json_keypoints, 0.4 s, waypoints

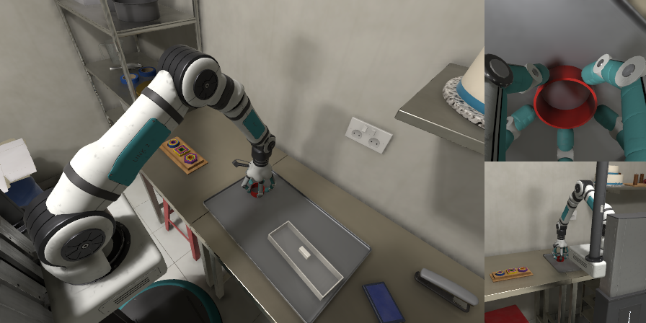R 622 50 835, -1 0 -100, 95 -30 -1, 60, tips 0 -37 146, 36 -11 146, 22 31 146, -22 31 146, -37 -12 146. Base. Camera 140 -377 1595, 49 54 -69, 76 -65 3
{"arm": {"points": [622.6, 50.3, 954.7, 583.8, 62.7, 835.0, 660.1, 38.3, 834.5], "thumb": [0.0, -37.5, 146.5], "index": [36.0, -11.5, 146.4], "middle": [22.1, 31.2, 146.2], "ring": [-22.3, 31.4, 146.1], "little": [-36.5, -11.9, 146.3]}, "base": [0.0, 0.0, 0.000]}

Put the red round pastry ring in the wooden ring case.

{"arm": {"points": [622.6, 50.2, 963.1, 592.5, 59.8, 843.3, 651.3, 41.0, 843.0], "thumb": [0.0, -32.3, 145.1], "index": [28.1, -9.3, 144.5], "middle": [18.4, 25.2, 144.8], "ring": [-18.0, 24.8, 144.2], "little": [-28.6, -9.6, 144.4]}, "base": [0.0, 0.1, 0.000]}
